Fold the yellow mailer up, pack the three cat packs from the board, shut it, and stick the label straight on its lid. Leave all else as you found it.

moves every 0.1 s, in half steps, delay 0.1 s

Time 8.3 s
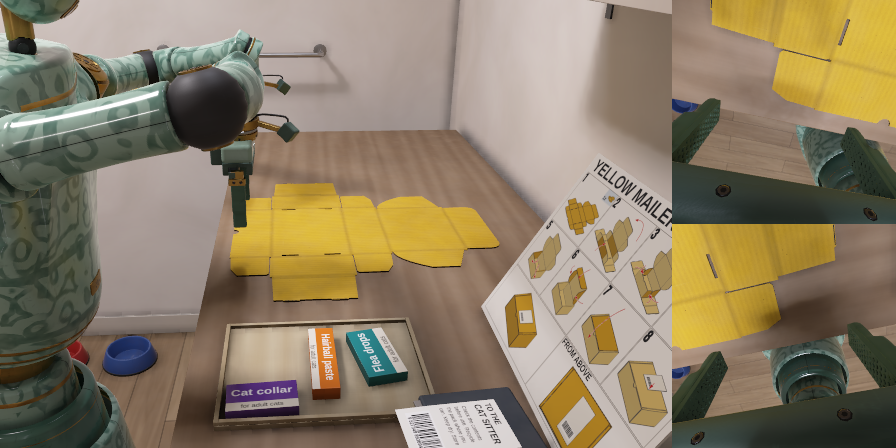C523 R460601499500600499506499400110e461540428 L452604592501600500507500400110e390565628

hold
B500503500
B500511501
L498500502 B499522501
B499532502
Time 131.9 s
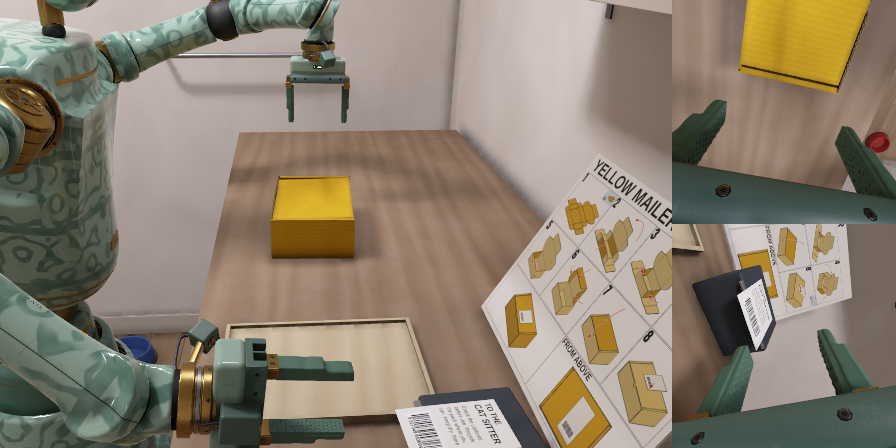C523 R500600377598512513512401502059e388558394 L490582581500600501400500500100e437536629

R514520502498500502500
R537546505499500504486
R552552506499500506500
R554544508
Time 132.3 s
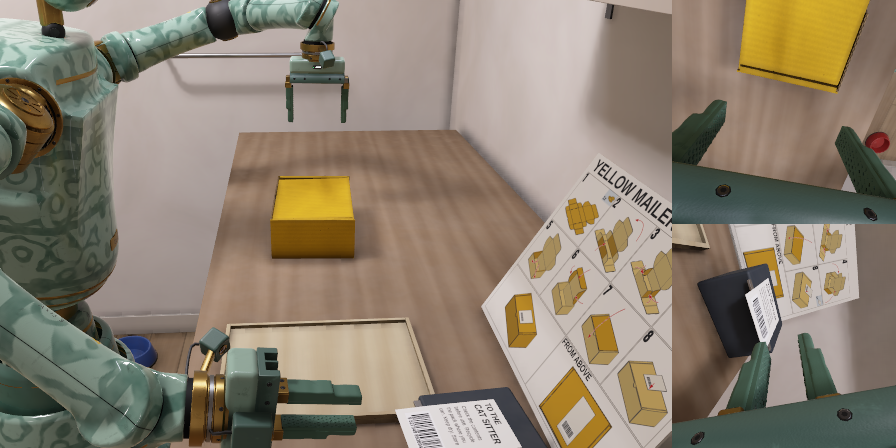C523 R504605378598514513514401503026e393561395 L490582581500600501400500499100e437536629

R552526508 L498498500
R552510508
R539502506
R519500503
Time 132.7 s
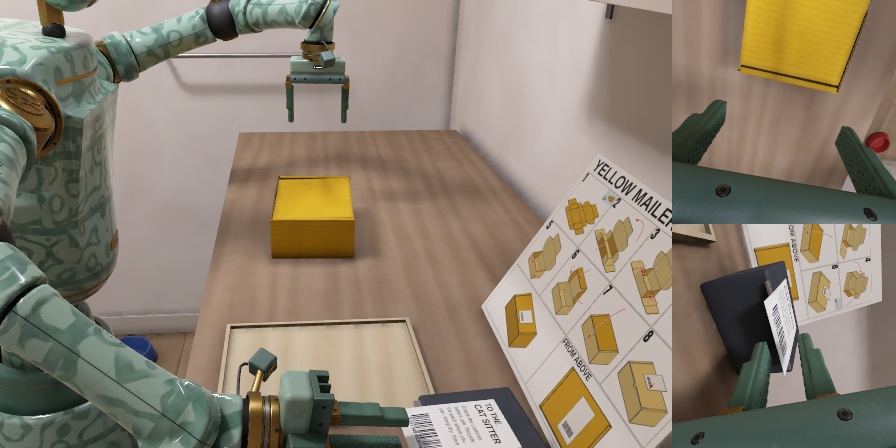C523 R516612379598516513515401503026e404570398 L490582581500600501400500499100e437536629

R506498501
hold
hold
R498500500500500502474
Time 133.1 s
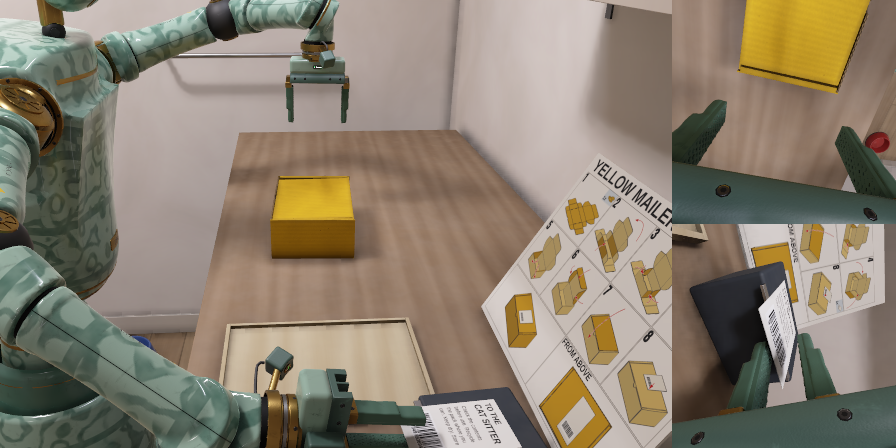C523 R519612380598516513515401503026e406571399 L490582581500600501400500499100e437536629

hold
hold
hold
hold
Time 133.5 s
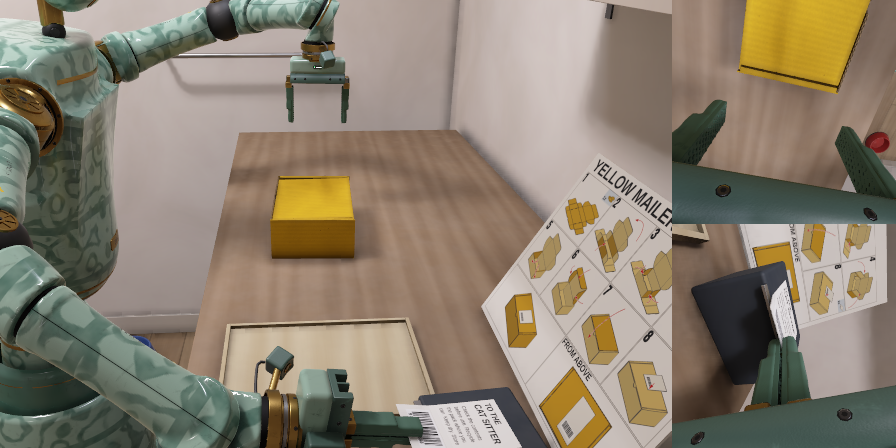C523 R519612380598517513516401503000e406571399 L490582581500600501400500499100e437536629

hold
R494492499
R486482498
R468454501
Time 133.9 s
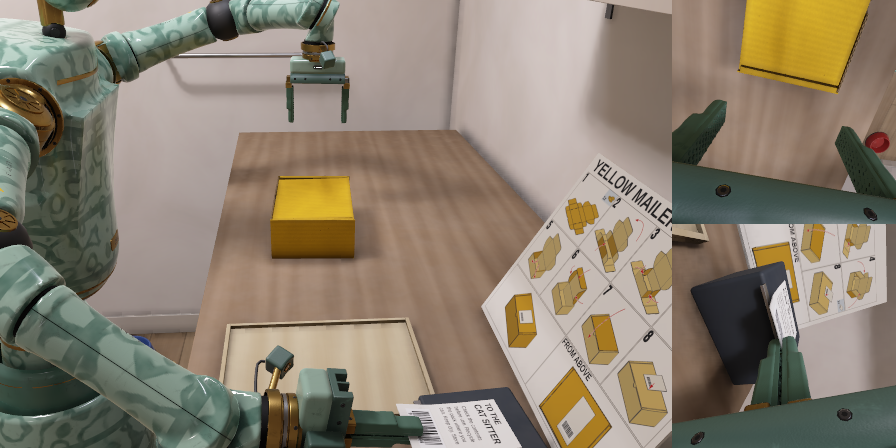C523 R519612380598517513516401503000e406571399 L490582581499600501400499499100e437536629

R459430508500500498500
R461440534500502498500
R469466561500504498500
R475484575500506498500
